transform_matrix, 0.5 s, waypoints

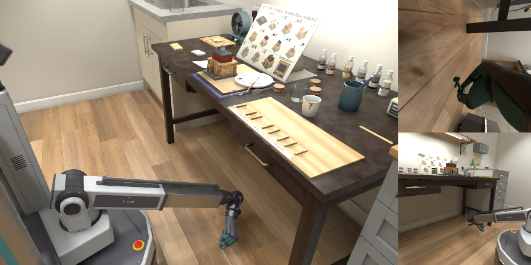R 538 -309 84, -71 15 -69, -21 -98 0, 0, tips 15 34 122, 16 59 122, 7 32 71, -8 29 64, -17 31 57. Base. Camera -62 -901 1267, 53 66 -54, 77 -64 -2
matrix: 0.676 -0.206 -0.708 0.538 -0.142 -0.979 0.149 -0.309 -0.723 -0.001 -0.691 0.084; gripper: 0.000; thumb: 0.015 0.034 0.122; index: 0.016 0.059 0.122; middle: 0.007 0.032 0.071; ring: -0.008 0.029 0.064; little: -0.017 0.031 0.057
base: 0.000 0.000 0.000

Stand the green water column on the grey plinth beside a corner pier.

matrix: 0.757 -0.192 -0.625 0.553 -0.201 -0.978 0.056 -0.276 -0.622 0.084 -0.779 0.090; thumb: 0.016 0.038 0.121; index: 0.016 0.057 0.122; middle: 0.007 0.034 0.079; ring: -0.008 0.030 0.071; little: -0.017 0.031 0.064
